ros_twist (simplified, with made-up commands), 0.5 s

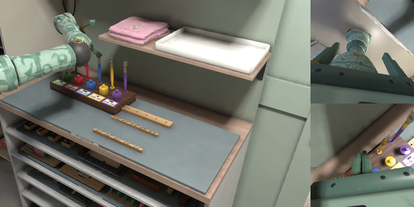R 648 -407 1059, 38 -54 -76, -81 -58 1, 3. L 349 -1 1213, 0 0 -100, 0 -100 0, 110. Base. Camera -634 -789 1609, 85 7 -52, 11 -99 5

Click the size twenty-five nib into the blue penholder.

right_twist: {linear: {x: 0.001, y: 0.001, z: 0.017}, angular: {x: 0.00, y: 0.00, z: 0.00}}
right_gripper: {position: 0.000}
left_twist: {linear: {x: 0.000, y: 0.000, z: 0.000}, angular: {x: 0.00, y: 0.00, z: 0.00}}
left_gripper: {position: 0.110}
cmd_vel: {linear: {x: 0.000, y: 0.000}, angular: {z: 0.000}}
